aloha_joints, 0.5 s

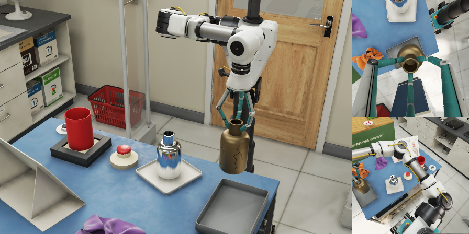R joints 111 8 -93 82 110 -94 -48, 578 87 342, 0 -1 -100, -53 85 0, 39, tips 0 -25 198, 22 13 199, -23 14 199. Torso joints 461. Base. Camera 1888 361 1140, -81 -30 -50, -35 94 0
[1.933, 0.137, -1.620, 1.424, 1.921, -1.632, -0.837, 0.22, 0.000, -0.025, 0.198, 0.022, 0.013, 0.199, -0.023, 0.014, 0.199, 0.461, 0.000, 0.000, 0.000]

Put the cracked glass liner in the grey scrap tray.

[1.784, 0.100, -1.676, 1.462, 1.782, -1.513, -0.781, 0.13, 0.000, -0.004, 0.192, -0.008, -0.004, 0.187, 0.009, -0.003, 0.186, 0.461, 0.000, 0.000, 0.000]
